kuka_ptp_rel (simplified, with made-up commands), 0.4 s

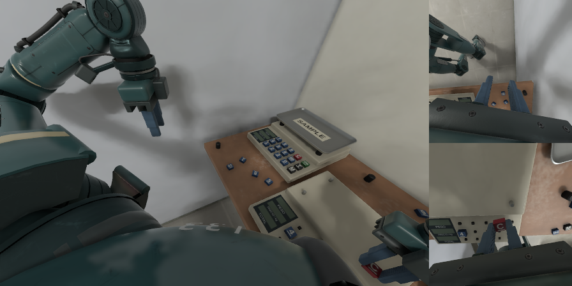R joints 114 60 -122 130 -75 73 85, 303 -210 116, -19 10 -98, -38 -92 -2, 22. L joints 104 85 -68 134 118 -113 3, 259 320 279, -1 -1 -100, 80 60 -2, 32. Torso joints 386. Base. Camera 98 45 498, 60 39 -70, 55 -84 0

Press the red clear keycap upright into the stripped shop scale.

R: PTP_REL {A1 -4.85, A2 -1.41, A3 -2.20, A4 4.95, A5 -6.06, A6 -7.50, A7 17.27}
R: GRIP(9.9)
